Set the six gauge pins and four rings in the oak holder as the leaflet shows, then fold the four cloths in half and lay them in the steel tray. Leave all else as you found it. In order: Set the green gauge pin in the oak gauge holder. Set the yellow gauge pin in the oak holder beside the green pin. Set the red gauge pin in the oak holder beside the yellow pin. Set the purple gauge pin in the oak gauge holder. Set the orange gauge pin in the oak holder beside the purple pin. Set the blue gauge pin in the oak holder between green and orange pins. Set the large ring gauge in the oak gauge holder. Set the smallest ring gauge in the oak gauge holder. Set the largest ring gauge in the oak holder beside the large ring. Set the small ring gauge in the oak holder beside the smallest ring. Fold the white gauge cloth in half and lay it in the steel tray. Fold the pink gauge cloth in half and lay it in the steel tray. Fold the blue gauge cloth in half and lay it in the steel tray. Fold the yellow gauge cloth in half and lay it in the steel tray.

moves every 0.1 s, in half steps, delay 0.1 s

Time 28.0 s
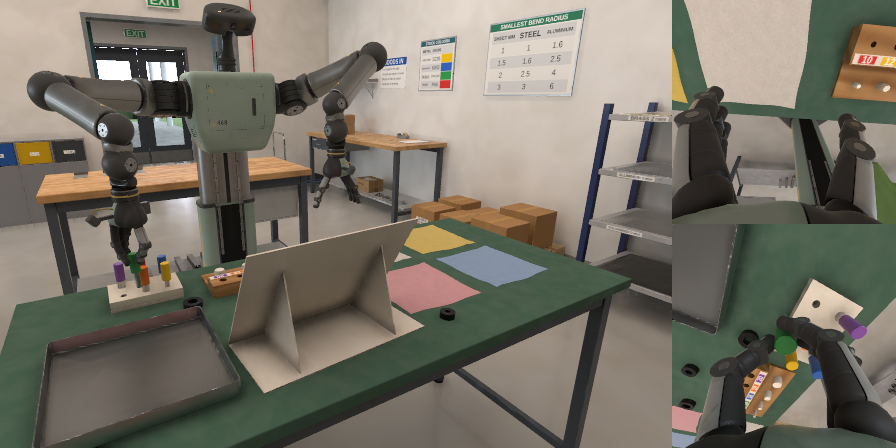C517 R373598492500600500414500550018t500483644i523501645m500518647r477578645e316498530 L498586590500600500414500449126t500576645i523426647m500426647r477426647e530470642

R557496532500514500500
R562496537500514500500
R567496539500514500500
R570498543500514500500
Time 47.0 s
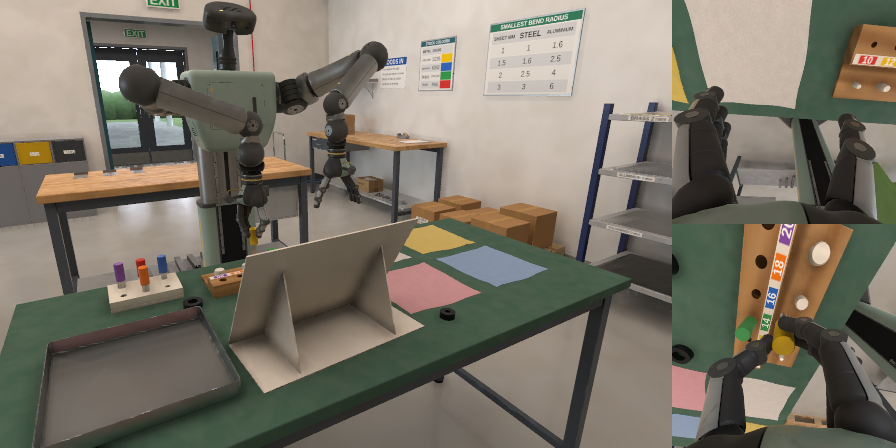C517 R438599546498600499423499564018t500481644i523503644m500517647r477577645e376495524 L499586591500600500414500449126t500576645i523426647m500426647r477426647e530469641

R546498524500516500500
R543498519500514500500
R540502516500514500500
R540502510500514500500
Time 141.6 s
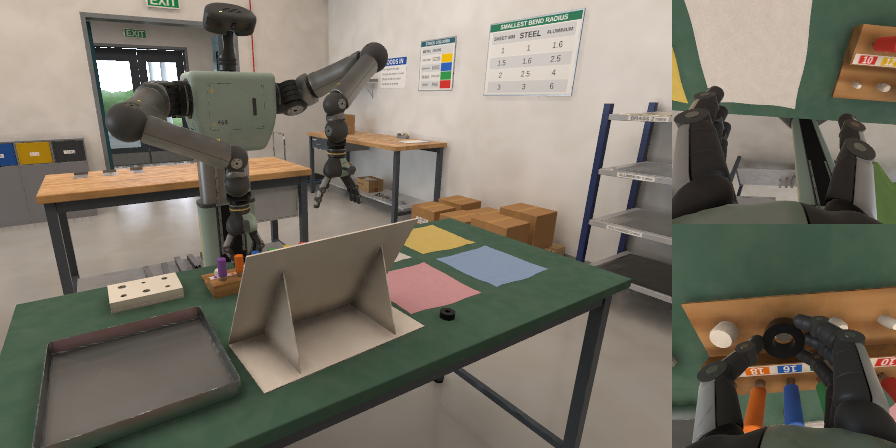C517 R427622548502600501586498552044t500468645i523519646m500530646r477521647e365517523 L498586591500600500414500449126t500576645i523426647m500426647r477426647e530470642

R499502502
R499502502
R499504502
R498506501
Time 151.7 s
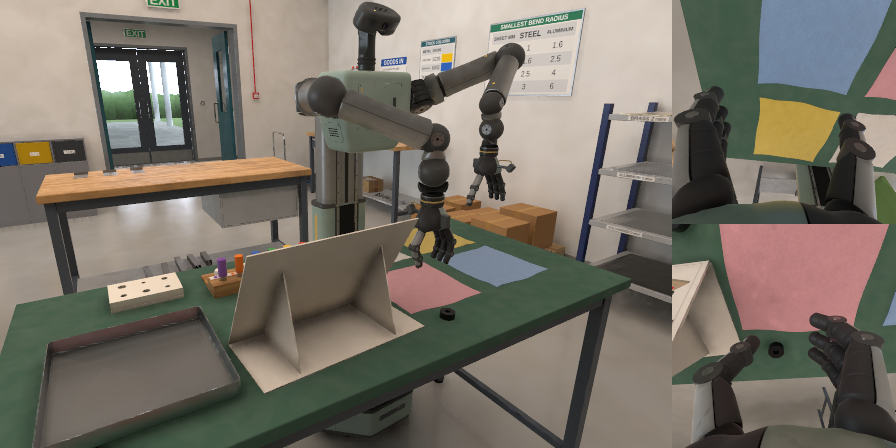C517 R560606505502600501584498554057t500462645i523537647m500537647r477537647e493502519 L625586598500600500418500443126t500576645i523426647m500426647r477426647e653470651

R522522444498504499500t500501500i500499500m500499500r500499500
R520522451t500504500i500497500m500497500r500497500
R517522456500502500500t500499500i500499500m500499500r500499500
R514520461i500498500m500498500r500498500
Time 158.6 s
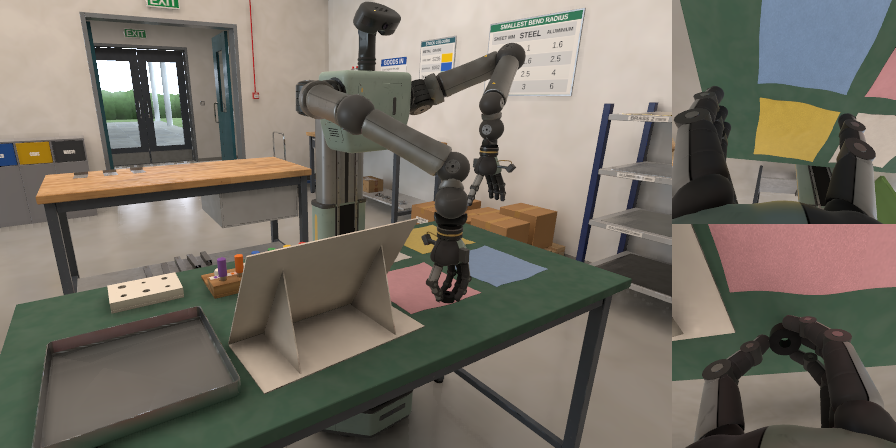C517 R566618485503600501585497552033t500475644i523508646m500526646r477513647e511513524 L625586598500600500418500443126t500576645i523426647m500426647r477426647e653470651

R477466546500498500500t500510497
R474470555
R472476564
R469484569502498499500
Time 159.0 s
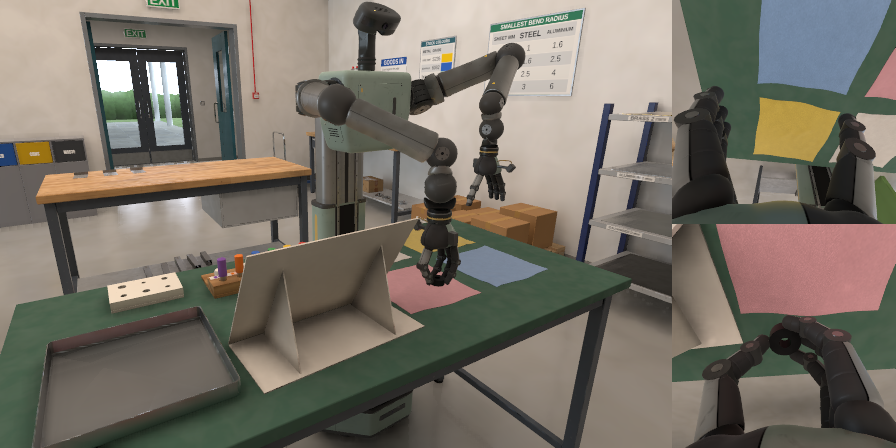C517 R561612495503600500585497553033t500475644i523508646m500526647r477513647e499507520 L625586598500600500418500443126t500576645i523426647m500426647r477426647e653470651

R467492574
R464496579500498500500
R461498584e463496496
R461498584501498502500e470498498
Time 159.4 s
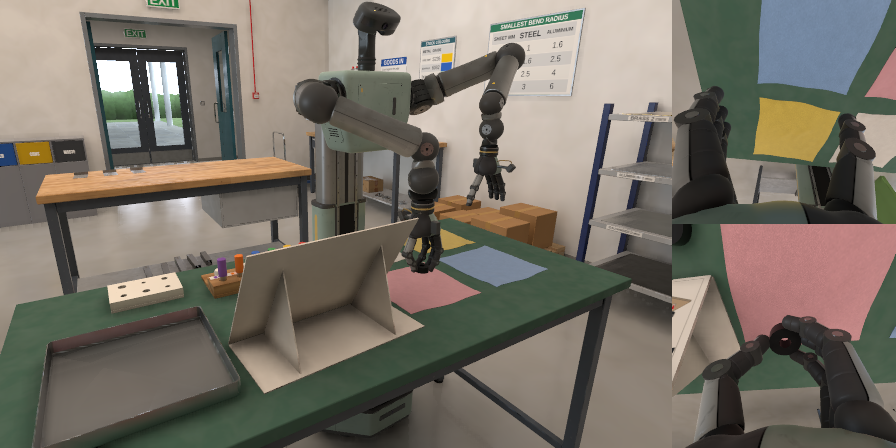C517 R554611512503600500584497554033t500475644i523508646m500526647r477513647e487506518 L625586598500600500418500443126t500576645i523426647m500426647r477426647e653470651

R462498585e475500499
R462498585502498499500e477504498
R463498583502498499500
R464500581
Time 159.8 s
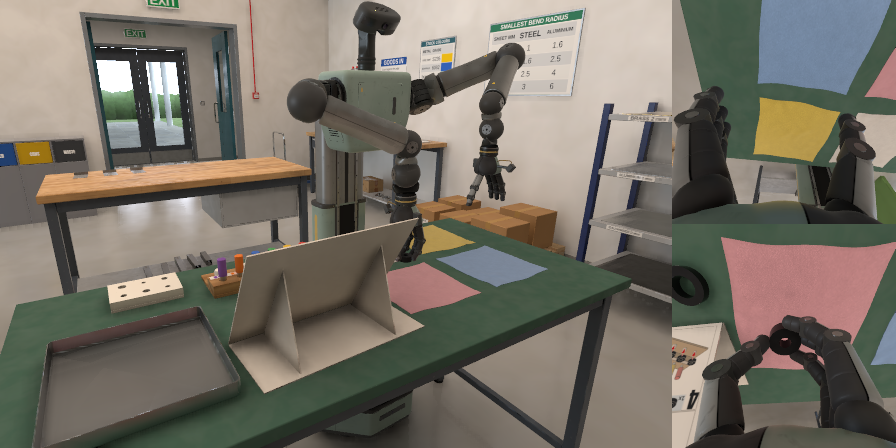C517 R546611530503600501583497556033t500475644i523508646m500526647r477513647e480505518 L625586598500600500418500443126t500576645i523426647m500426647r477426647e653470651

R467498576i500498500m500493498r500493497
R468498571500498500500
R470498564e500504500
R472498558e504504501
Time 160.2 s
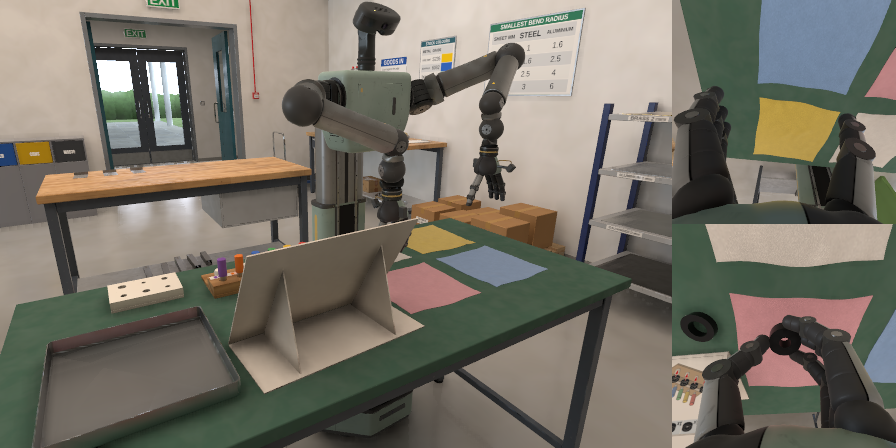C517 R539611546503600500583497556033t500475644i523508647m500526646r477512647e477507518 L625586598500600500418500443126t500576645i523426647m500426647r477426647e653470651

R479498550e506506500
R480500541e506504500
R487500527
R493498519
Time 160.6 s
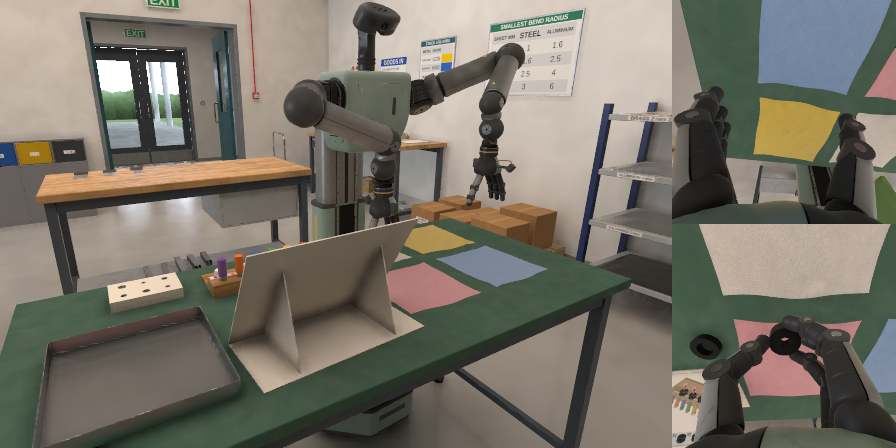C517 R534611556503600500582497556033t500475644i523508647m500526646r477512647e478508518 L625586598500600500418500443126t500576645i523426647m500426647r477426647e653470651

hold
R499498504500498500500
hold
hold
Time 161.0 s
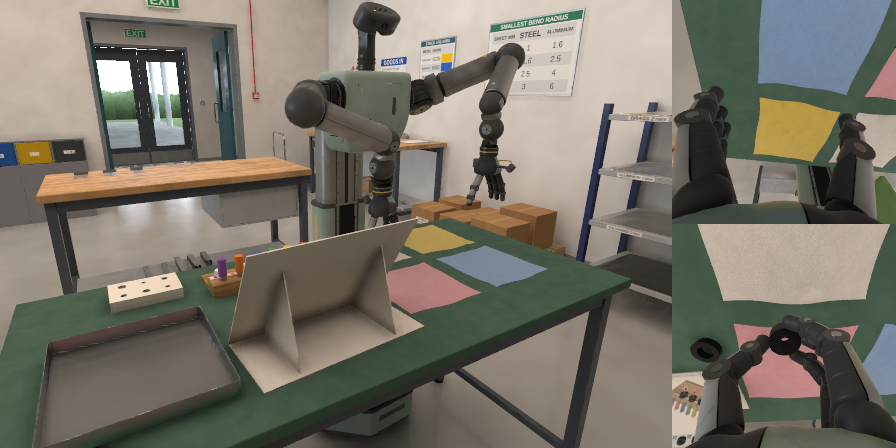C517 R534611558503600501582497557033t500475644i523508647m500526646r477512647e479509518 L625586598500600500418500443126t500576645i523426647m500426647r477426647e653470651

R498498501
hold
hold
R500498500
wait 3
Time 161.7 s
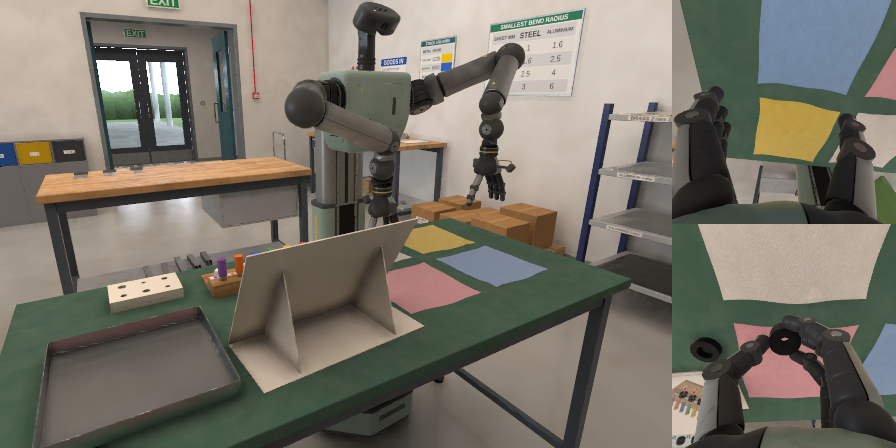C517 R534611557503600501582497557033t500475644i523508647m500526646r477512647e479509518 L625586598500600500418500443126t500576645i523426647m500426647r477426647e653470651

B497498499
B489492498
B477485495
B466477492
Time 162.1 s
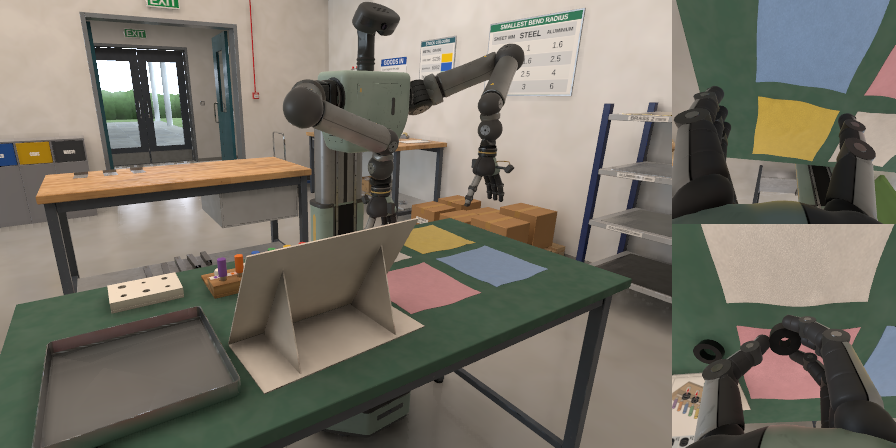C517 R531611558502600501582498557033t500475644i523508647m500526646r477512647e476509519 L622587598499600500418499443126t500576645i523426647m500426647r477426647e651470651

B457472490
R490498503 B451468490
B450467489
B454469490
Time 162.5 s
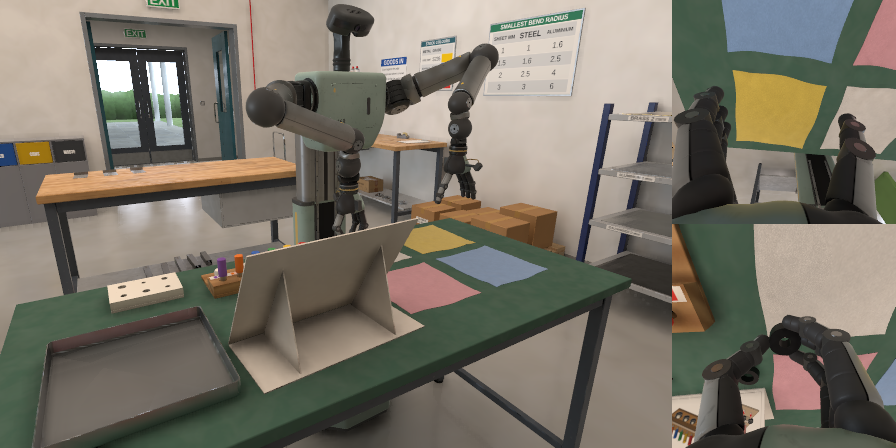C517 R505611567503600500584497554033t500475644i523508647m500526646r477512647e452509528 L597586605500600500416500446126t500576645i523426647m500426647r477426647e631470656

B458472490
B467478492
B478485495
B490493498
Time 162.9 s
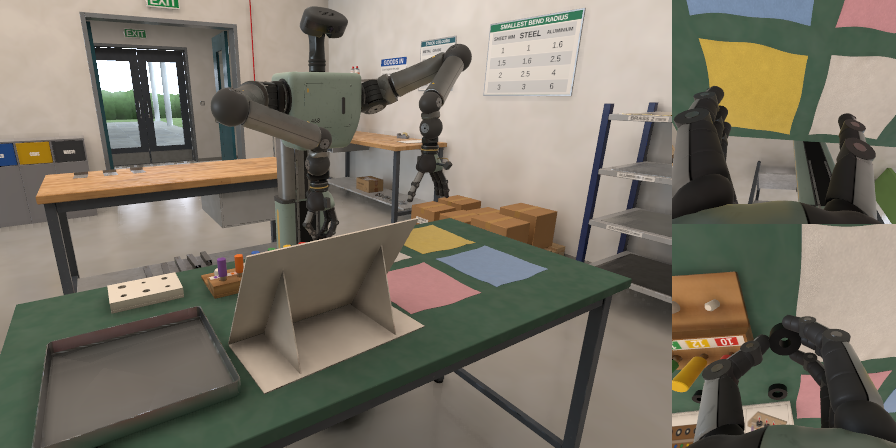C517 R484611575503600500585497552033t500475644i523508647m500526646r477512647e429509538 L577586610500600500415500448126t500576645i523426647m500426647r477426647e610470660

hold
hold
hold
hold
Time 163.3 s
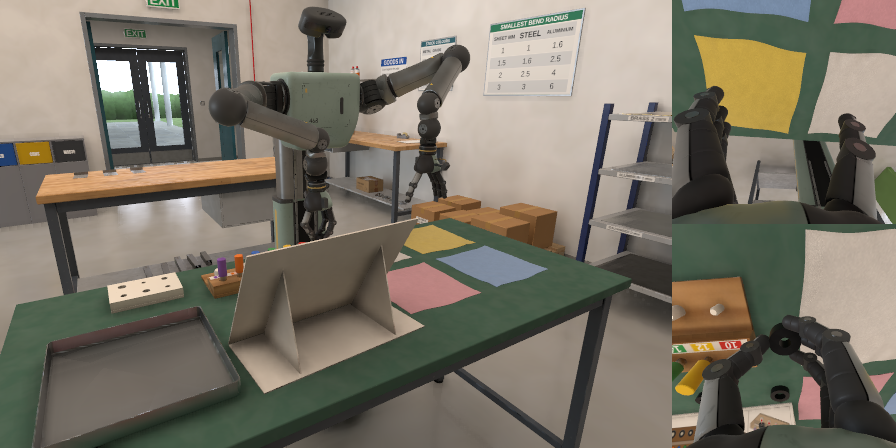C517 R484611575503600501585497552033t500475644i523508647m500526646r477512647e426509540 L577587609500600500415500448126t500576645i523426647m500426647r477426647e607470661

hold
hold
Rm500492497r500494498
hold
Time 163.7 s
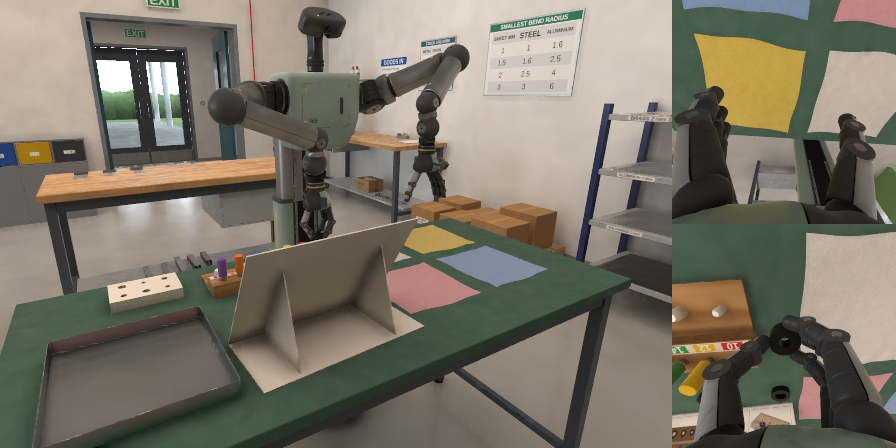C517 R483611576503600500585497552033t500475644i523508647m500526646r477512647e425509540 L576586610500600500415500448126t500576645i523426647m500426647r477426647e608470661

hold
R496498501
R490498501
R484500500
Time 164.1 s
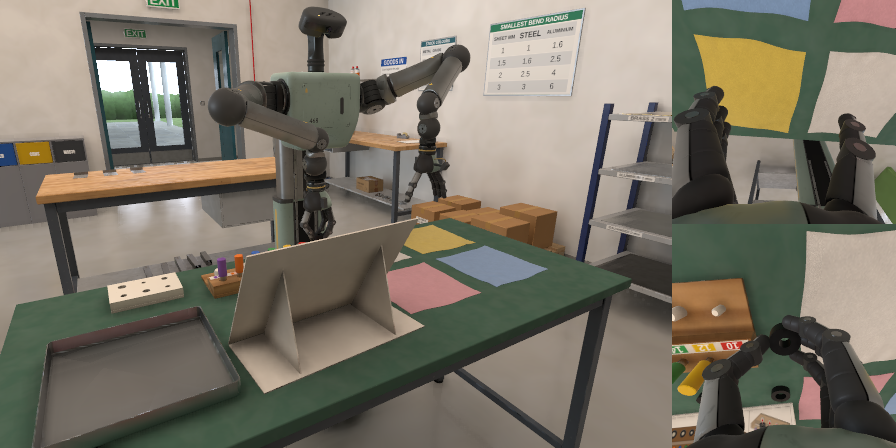C517 R483611575503600501585497552033t500475644i523508647m500526646r477512647e425509540 L576586610500600500415500448126t500576645i523426647m500426647r477426647e607470661

R477502498
R472502495
R467502495
R465502493
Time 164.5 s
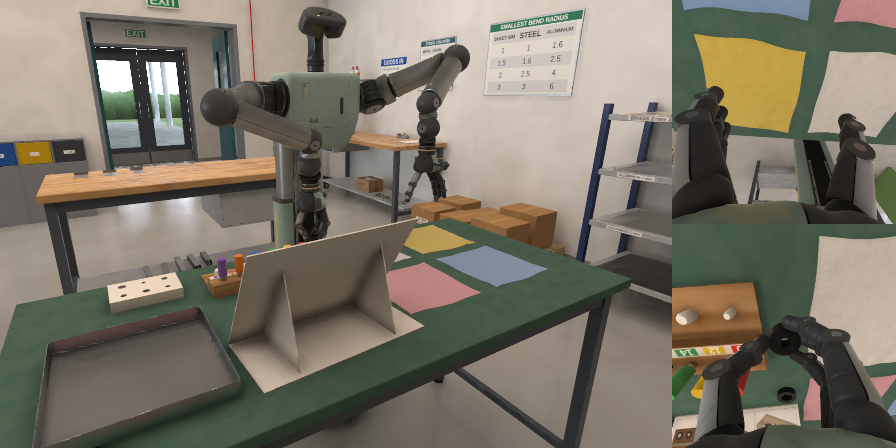C517 R477612574503600501585497552033t500475644i523507647m500526646r477512647e420509540 L576586610500600500415500448126t500576645i523426647m500426647r477426647e607470661

R462502492
R462504490
R464504489
R463504487500502500500
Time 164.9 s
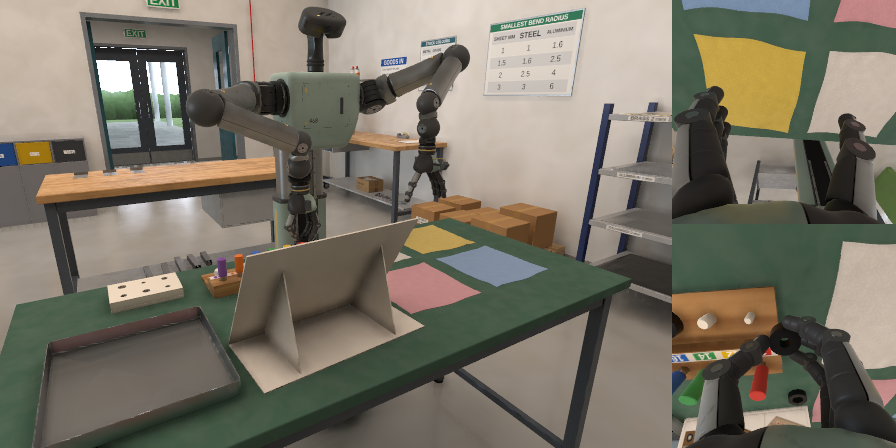C517 R469613572503600501585497552033t500475644i523507647m500526646r477512647e410509542 L576586610500600500415500448126t500576645i523426647m500426647r477426647e608470661

R467504486
R469502486
R471502485e470492512
R478502488
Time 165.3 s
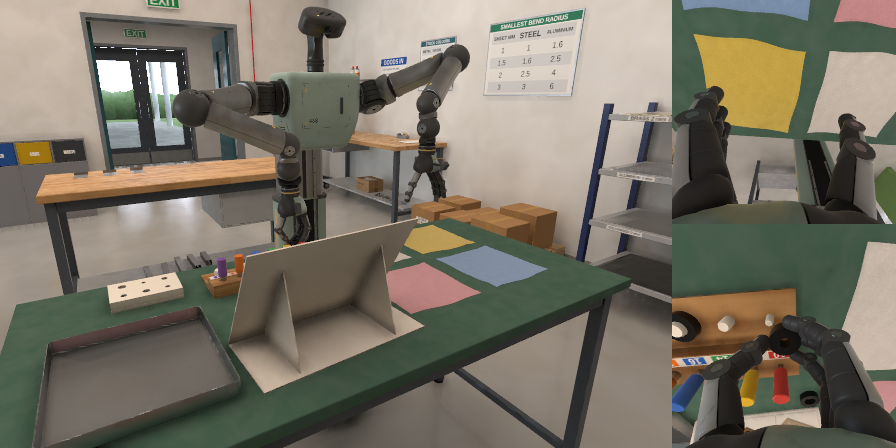C517 R462614569503600501586497551033t500475644i523507647m500526646r477512647e400510545 L576586610500600500415500448126t500576645i523426647m500426647r477426647e608470661

R483500490
R486498494
R491498496
hold
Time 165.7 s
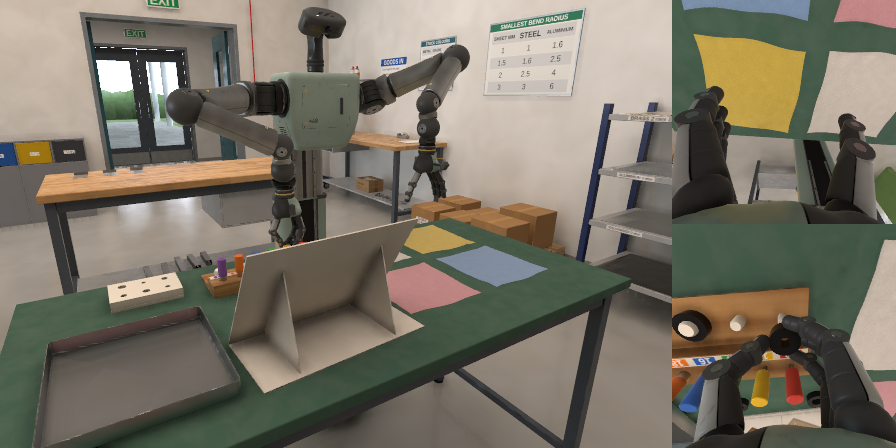C517 R459614567503600501586497551033t500475644i523507647m500526646r477512647e395508547 L576586610500600500415500448126t500576645i523426647m500426647r477426647e607470661

hold
hold
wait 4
R499502504
R499506504
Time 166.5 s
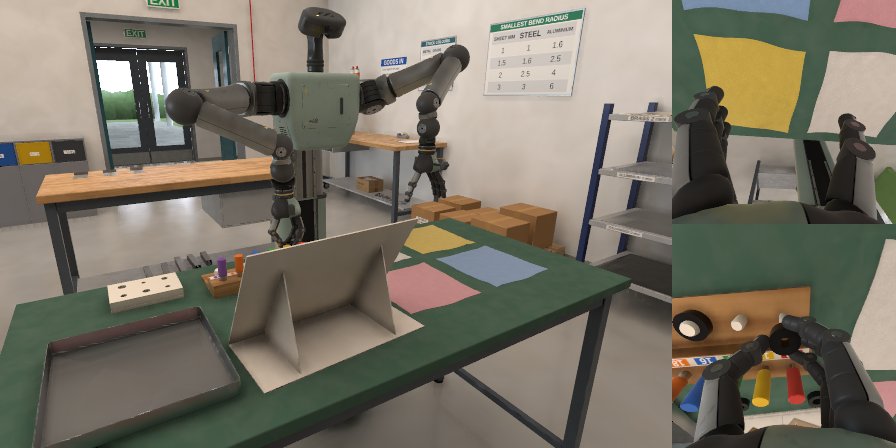C517 R458615567503600501586497551033t500475644i523507647m500526646r477512647e394509547 L576586610500600500415500448126t500576645i523426647m500426647r477426647e607470661

R499508502
R499512502502500501500
R497516505
R497518505502500499500
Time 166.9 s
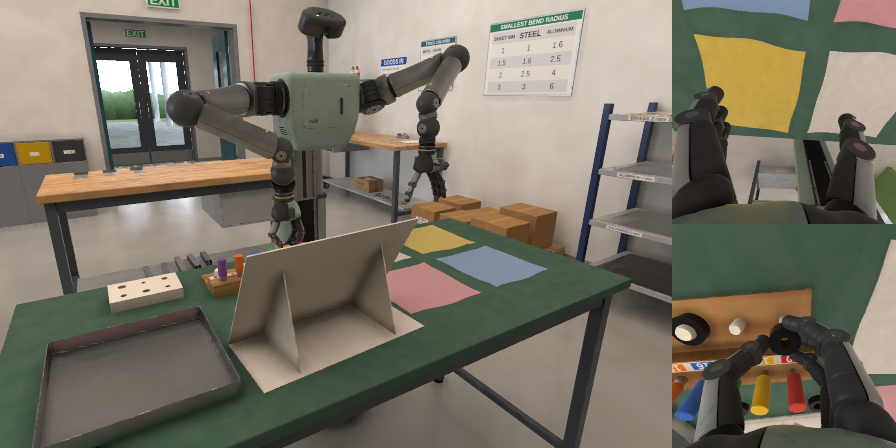C517 R458617567502600502586497551033t500475644i523507647m500526646r477512647e395510547 L576586610500600500415500448126t500576645i523426647m500426647r477426647e607470661

R499516502
R497512503502500499500
R497510505
R499506502
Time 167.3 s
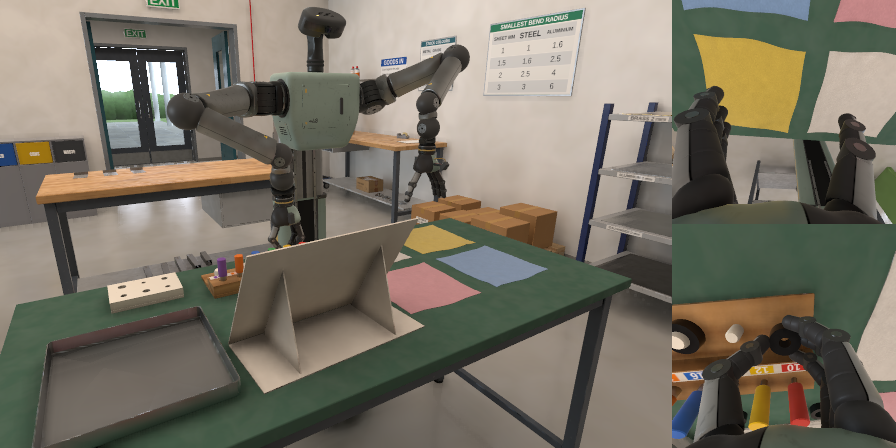C517 R458621567503600504586496551033t500475644i523507647m500526646r477512647e395512547 L576586610500600500415500448126t500576645i523426647m500426647r477426647e607470661

R501502502
hold
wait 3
R500500500
R500502500
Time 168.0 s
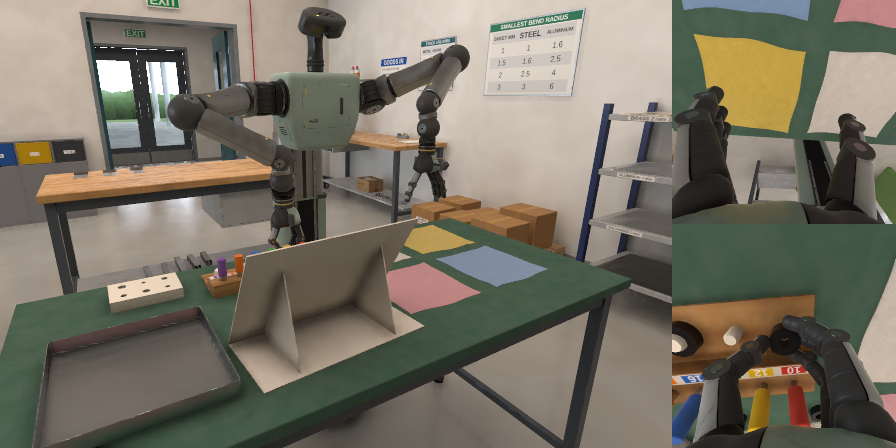C517 R458622567503600503586496551033t500475644i523507647m500526646r477512647e395512547 L576586610500600500415500448126t500576645i523426647m500426647r477426647e607470661

R501504502r500495499
R499504502
R499504502
R501504502
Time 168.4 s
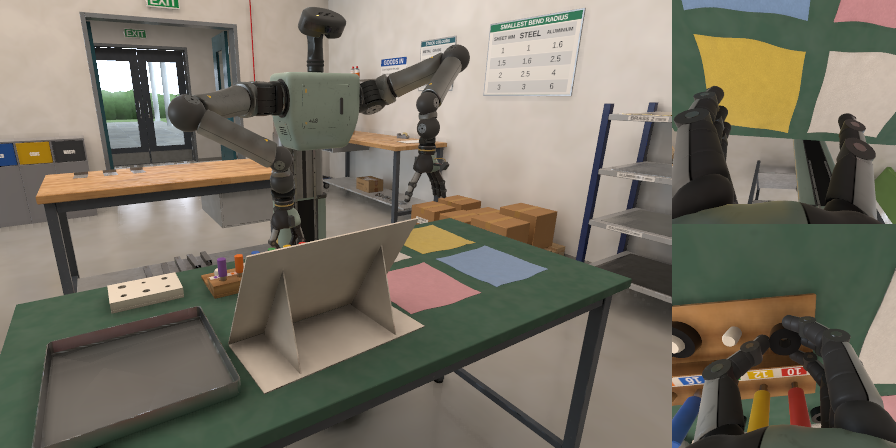C517 R458623567503600503586496551033t500475644i523507647m500526646r477513647e395513547 L576586610500600500415500448126t500576645i523426647m500426647r477426647e607470661

R501506502
R501506502
R499506502
R499508502
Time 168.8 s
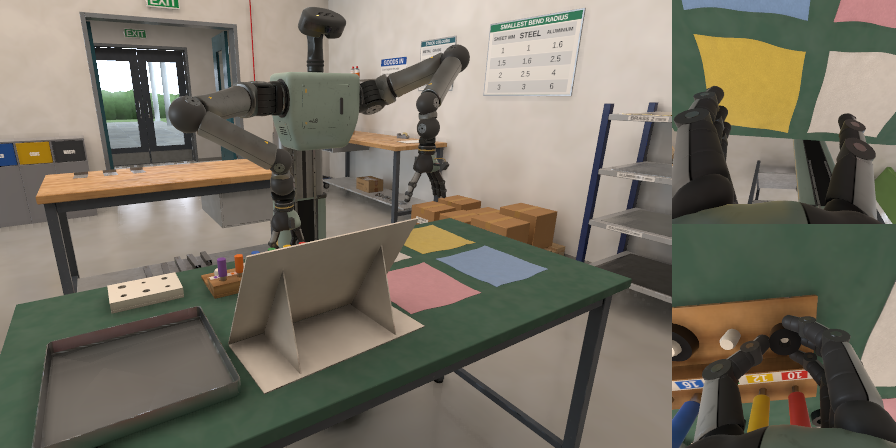C517 R458625567503600503586496551033t500475644i523507647m500526646r477512647e396514547 L576586610500600500415500448126t500576645i523426647m500426647r477426647e607470661

R500510500
R501508502
R501506502
R500506500
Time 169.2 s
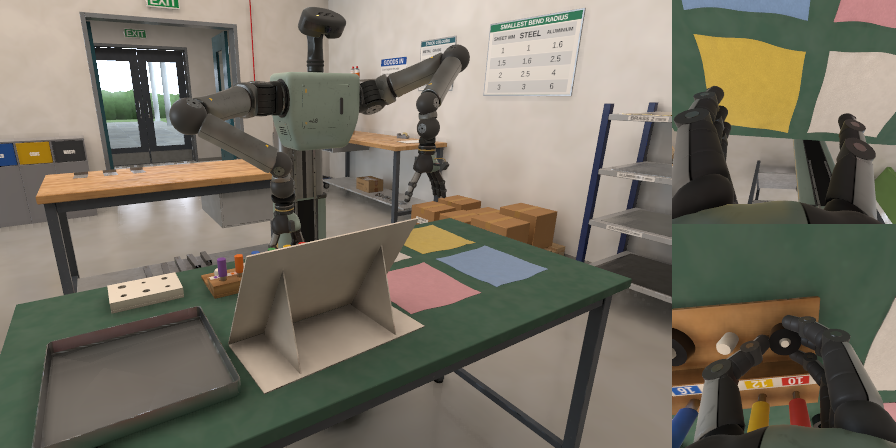C517 R458627567502600503586496551033t500475644i523507647m500526646r477512647e396515547 L576586610500600500415500448126t500576645i523426647m500426647r477426647e607470661

R500504500
hold
hold
Rt500507498i500499500m500494499r500496499
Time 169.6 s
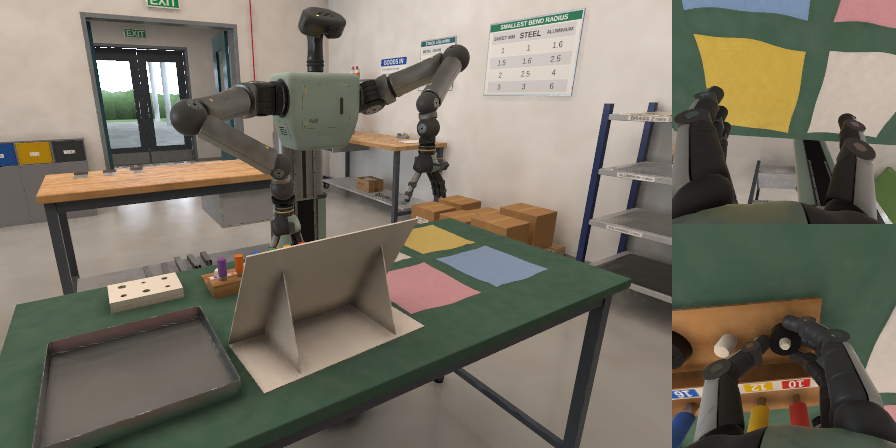C517 R458628567503600503586496551034t500474645i523508647m500526646r477512647e396516547 L576586610500600500415500448126t500576645i523426647m500426647r477426647e607470661

Rt500503500m500498500r500499500
Rt500499500i500501500m500501500r500501500
hold
Rt500499500i500501500m500501500r500501500
Rt500499500i500502500m500501500r500501500
Rt500497500i500504500m500503500r500504500
Rt500492500i500511500m500507500r500510499
Rt500490500i500517499m500510500r500516499
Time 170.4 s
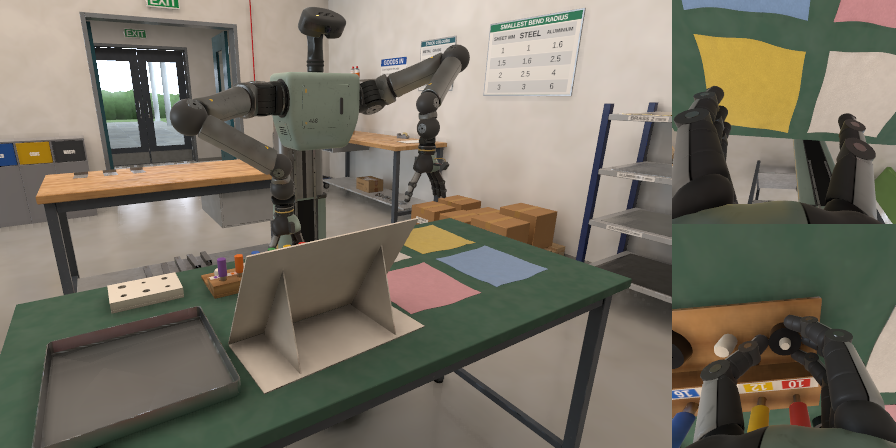C517 R458628567503600503586496551040t500472645i523510647m500529646r477516647e396516547 L576586610500600500415500448126t500576645i523426647m500426647r477426647e607470661

Rt500493500i500520499m500507500r500515499
Rt500497500i500515500m500503500r500509500
Rt500501500i500508500
Rt500502500m500498500
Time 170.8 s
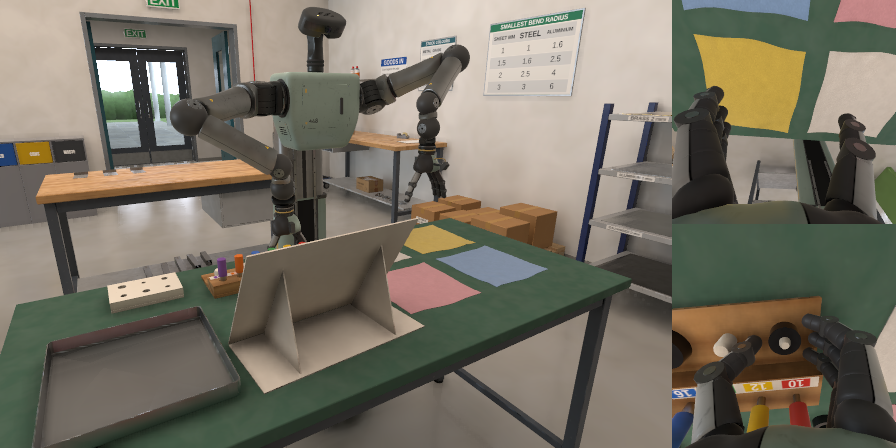C517 R458628567503600503586496551054t500465645i523530646m500536646r477530646e396516547 L576586610500600500415500448126t500576645i523426647m500426647r477426647e607470661

Rt500503500
Rt500502500m500497500
Rm500497500
Rm500497500
R499498502m500497500
R499492502
R499484502
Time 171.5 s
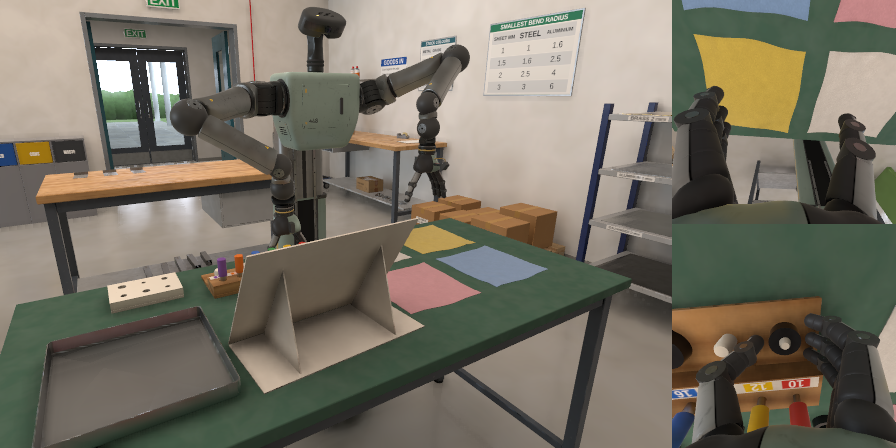C517 R458628567503600503586496551048t500467645i523531646m500532646r477531647e396516547 L576586610500600500415500448126t500576645i523426647m500426647r477426647e607470661

R501474502
R501466502
R499462502e498476499
R499462502t500499500m500501500r500501500
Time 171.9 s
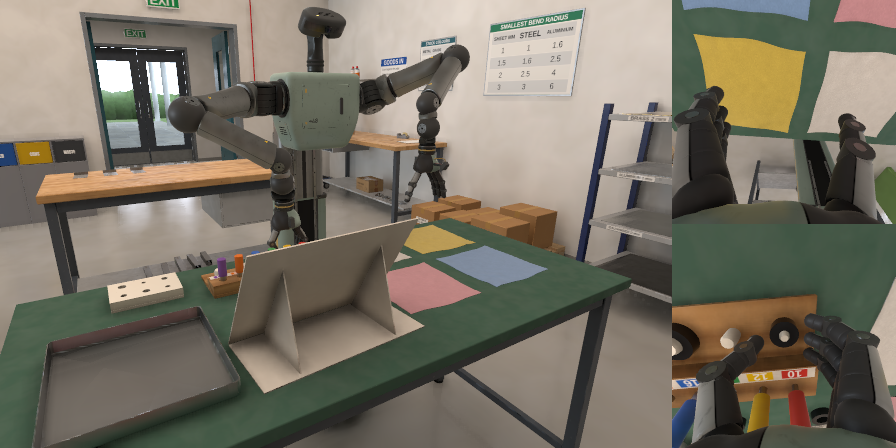C517 R458623567503600503586496551047t500467645i523531646m500531646r477531647e395513548 L576586610500600500415500448126t500576645i523426647m500426647r477426647e607470661

R501460502
R504456501i500501500r500502500
R510454497t500499500m500501500
R513450496t500498500i500502500m500502500r500502500
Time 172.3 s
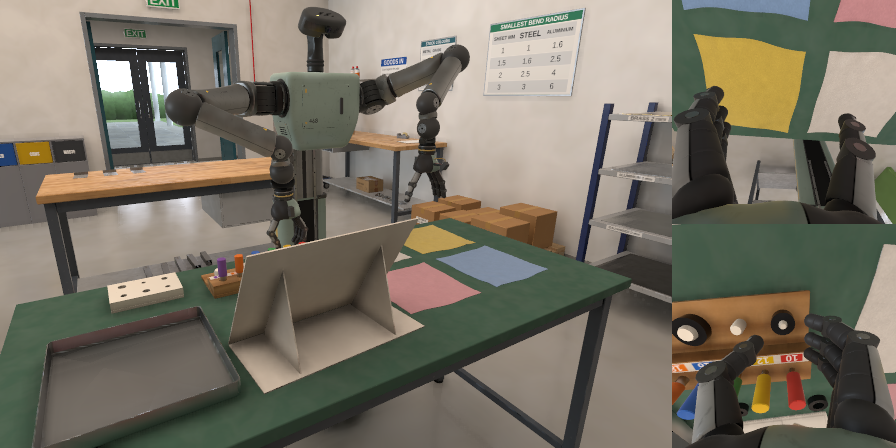C517 R458614567503600503586496551048t500466645i523532646m500532646r477531647e393508548 L576586610500600500415500448126t500576645i523426647m500426647r477426647e607470661

R516454498
R522456496r500502500
R525468493t500498500i500502500m500502500
R528478490r500502500
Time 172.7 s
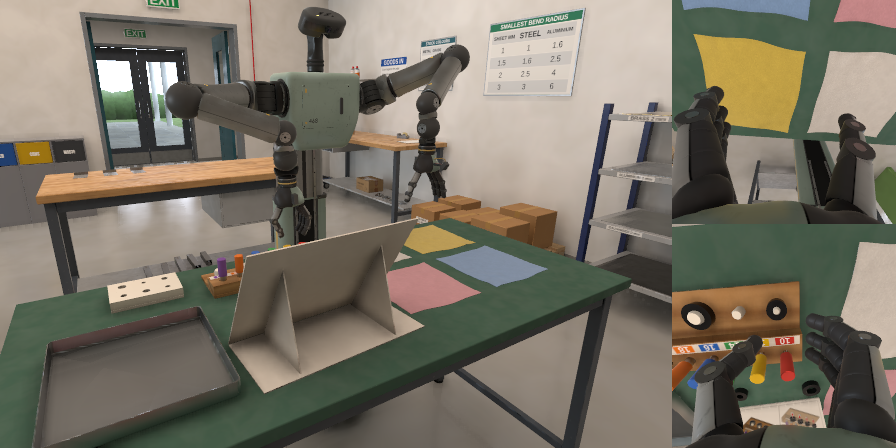C517 R462604566503600503586496551051t500465645i523533646m500533646r477533647e395504547 L576586610500600500415500448126t500576645i523426647m500426647r477426647e607470661

R536490480t500498500i500502500r500502500
R545496467498500501500t500498500m500502500e547490483
R554500454t500498500i500502500r500502500e557488482
R562500441t500498500
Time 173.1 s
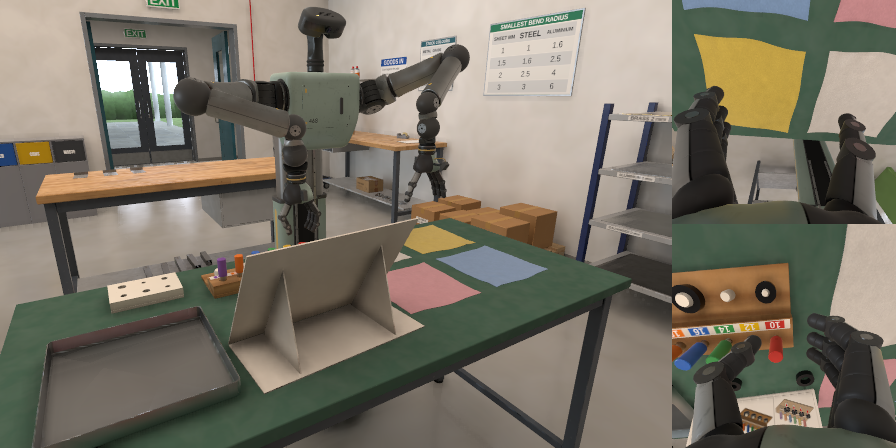C517 R470601561502600503586496551054t500463645i523535646m500535646r477535646e403502544 L576586610500600500415500448126t500576645i523426647m500426647r477426647e607470661

R566500438t500498500i500502500m500502500r500502500
R562502441498500499500
R561504443t500498500i500502500m500502500r500502500
R558508446
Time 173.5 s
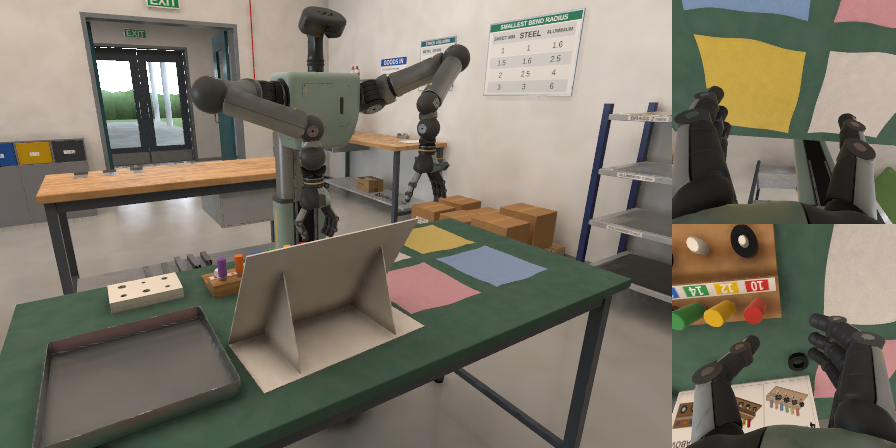C517 R484602547502600502586497551057t500462645i523536646m500537646r477537646e416501541 L576586610500600500415500448126t500576645i523426647m500426647r477426647e608470661

R555514445t500498500i500502500m500502500r500502500e560502493
R555520443
R553522446t500498500i500502500m500502500r500502500
R550526449
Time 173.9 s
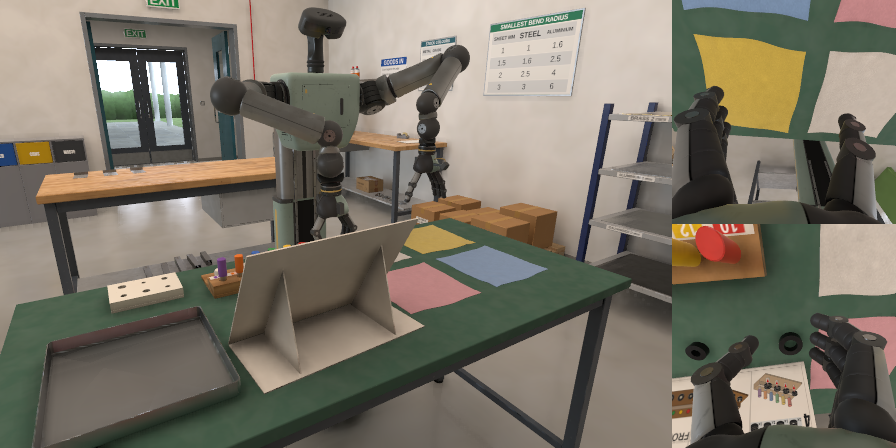C517 R497605534502600502586497551060t500460645i523538646m500538646r477538646e429502539 L576586610500600500415500448126t500576645i523426647m500426647r477426647e607471662

R543530453t500497500i500503500m500502500r500502500
R534530459498500499500t500498500i500502500
R524528473t500497500i500502500m500502500r500502500
R514526484t500498500r500502500
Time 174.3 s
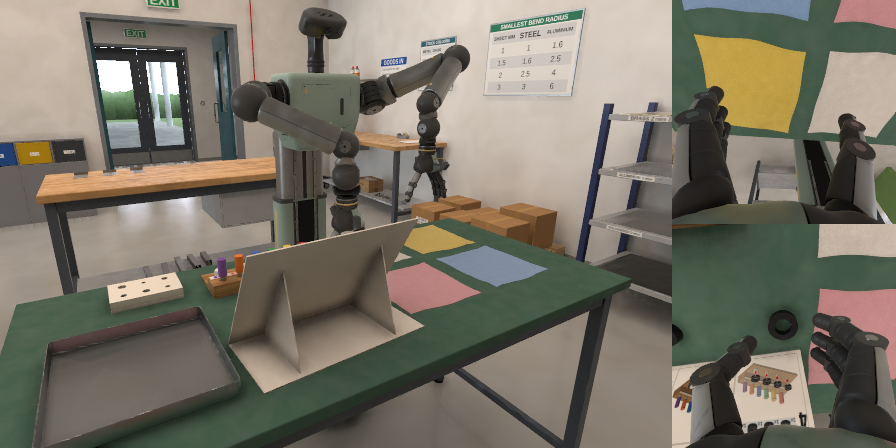C517 R507612523503600502586497551064t500458645i523540646m500540646r477540646e441507540 L576586610500600500415500448126t500576645i523426647m500426647r477426647e607470662

R505524495498500501500
R500520500
R498514501
R498508501
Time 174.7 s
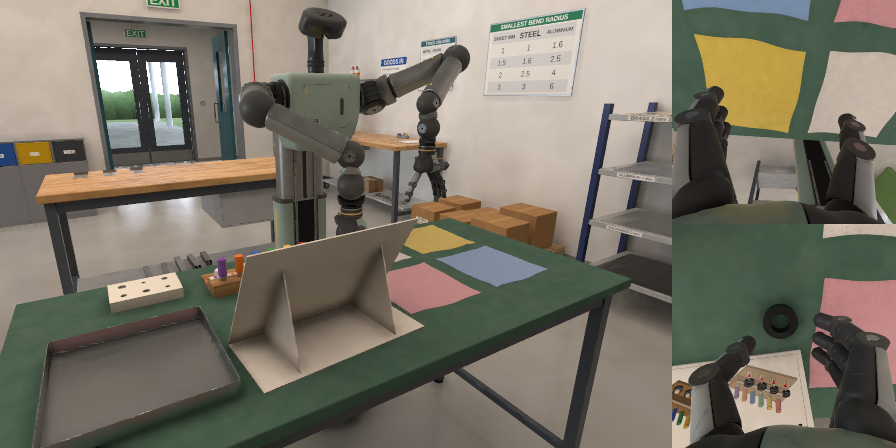C517 R509618521502600501586498551067t500457645i523541646m500541646r477542646e446510541 L576586610500600500415500448126t500576645i523426647m500426647r477426647e607470662

R499504502
R499500502
hold
hold
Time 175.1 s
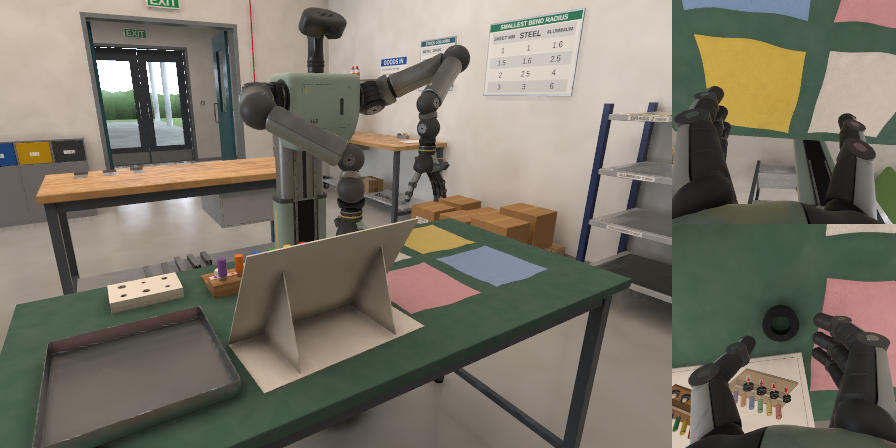C517 R509619521502600501586498551067t500457645i523541646m500541646r477542646e446511541 L576586610500600500415500448126t500576645i523426647m500426647r477426647e607470662

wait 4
R496500501
R496504499
R495512497
R496516499
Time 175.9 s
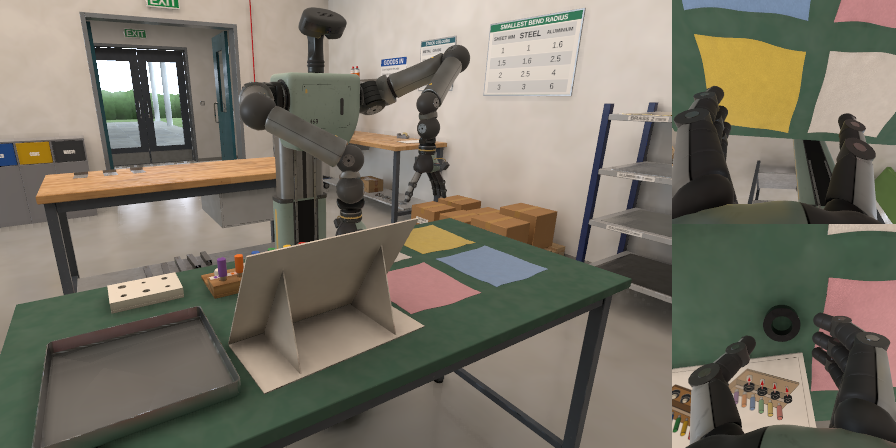C517 R509620520502600501586498551067t500457645i523541646m500541646r477542646e446511541 L576586610500600500415500448126t500576645i523426647m500426647r477426647e607470662

R496520499
R496524499
R496524501e514510504
R499522502
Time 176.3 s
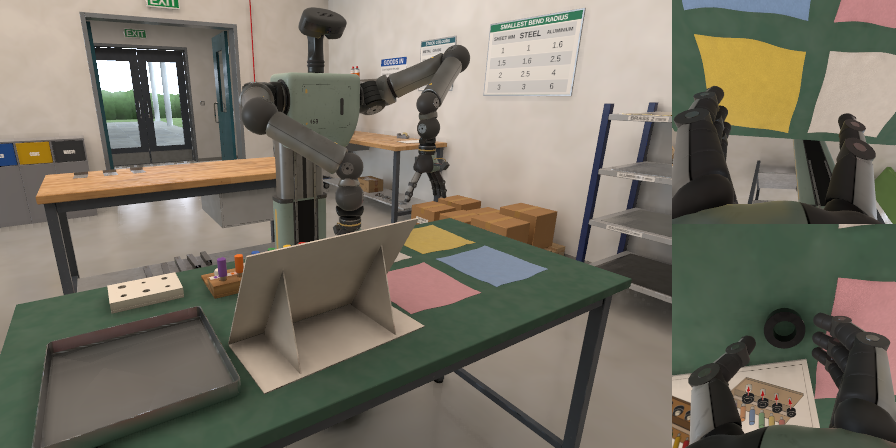C517 R508625520502600501586498551067t500457645i523541646m500541646r477542646e446514541 L576586610500600500415500448126t500576645i523426647m500426647r477426647e607470662

R499520502
R499518502
R498512501
R496506501
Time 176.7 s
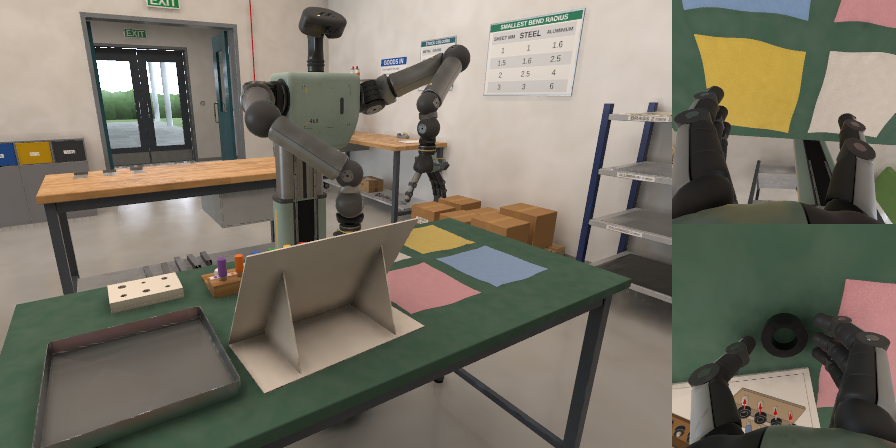C517 R508630520502600501586498551067t500457645i523541646m500541646r477542646e448516542 L576586610500600500415500448126t500576645i523426647m500426647r477426647e608470661

R497502503
R499500502
hold
hold
Rt500502500i500498500m500498500r500498500
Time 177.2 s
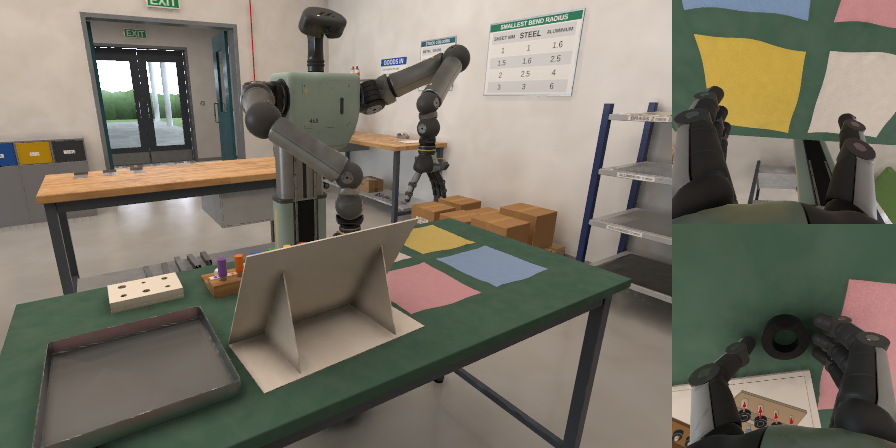C517 R508630520502600501586498551066t500457645i523541646m500541646r477542646e449517542 L576586610500600500415500448126t500576645i523426647m500426647r477426647e607470661

Rt500505500i500495500m500495500r500495500
hold
Rt500505500i500495500m500495500r500495500
Rt500505500i500495500m500495500r500495500
Rt500505500m500495500r500495500
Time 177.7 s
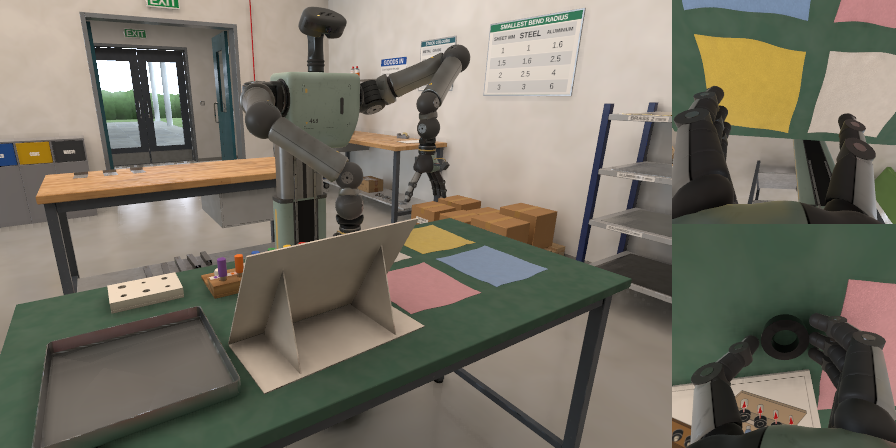C517 R508630520502600501586498551057t500461645i523536646m500536646r477537646e449517542 L576586610500600500415500448126t500576645i523426647m500426647r477426647e607470661

Rt500505500i500496500m500500501r500495500
Rt500505500i500496500m500501500r500495500
Rt500505500i500496501r500495500
Rt500499500i500496501r500495500
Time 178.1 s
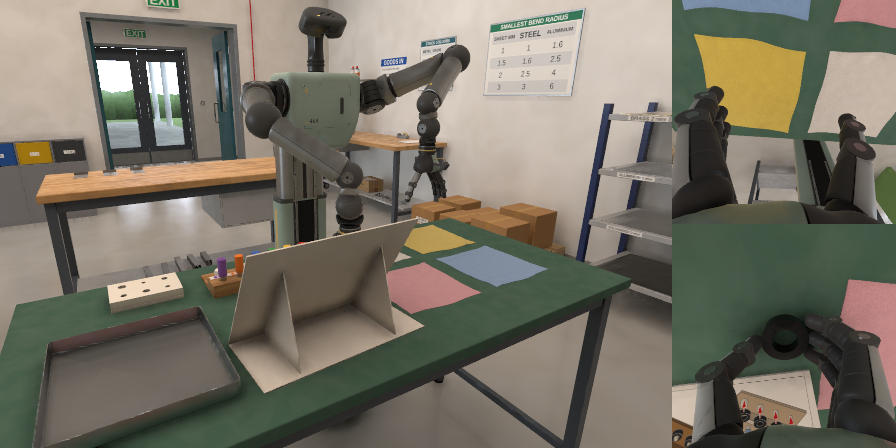C517 R508630520502600501586498551052t500466645i523531646m500536647r477531647e449517542 L576586610500600500415500448126t500576645i523426647m500426647r477426647e608470661

Ri500496500r500495500
Ri500495500r500495500
Ri500495500r500501500
Rt500501500i500499500r500499500
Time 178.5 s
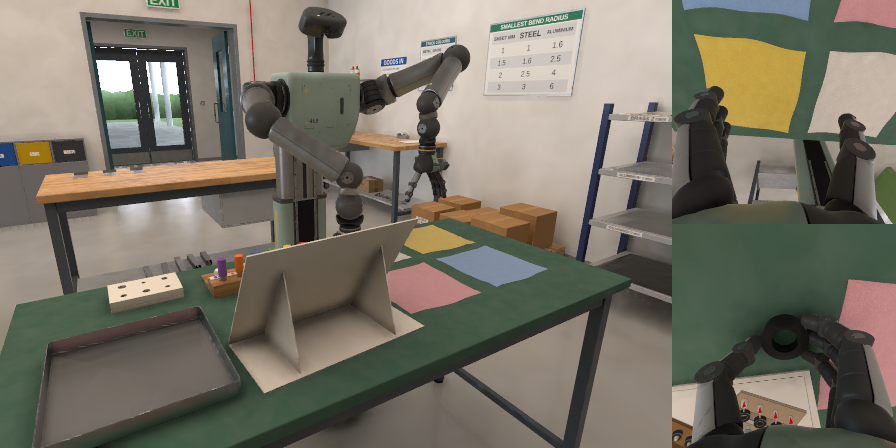C517 R508630520502600501586498551054t500465645i523527647m500536646r477527647e449517542 L576586610500600500415500448126t500576645i523426647m500426647r477426647e607470661

Rt500505499i500499499m500498500r500498499
Rt500509499i500497499m500496500r500495499
Rt500512498i500494499m500494500r500494499
Ri500494499
Rt500511498i500493499m500494500r500493499
Rm500494499
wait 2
R498492501
R498484501
